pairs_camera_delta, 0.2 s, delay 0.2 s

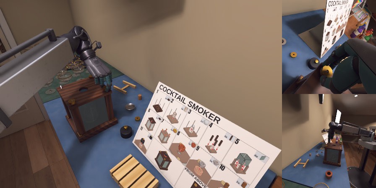R -155 -32 721, 3 82 58, 77 35 -54, 19, tips 14 28 122, 24 61 123, 6 63 123, -8 29 64, -17 31 56. Base. Camera 1457, -2 -83 -56

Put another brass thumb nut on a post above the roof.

position x=+0 y=+0 z=+0 rotation rx=-0.4 ry=-7.9 rz=-5.3 grip=-13 thumb thumb_x=+0 thumb_y=-1 thumb_z=+0 index index_x=+0 index_y=+0 index_z=+0 middle middle_x=+0 middle_y=+1 middle_z=+0 little little_x=+0 little_y=+0 little_z=+1 | base forward=+0 left=+0 turn_left=+0.0
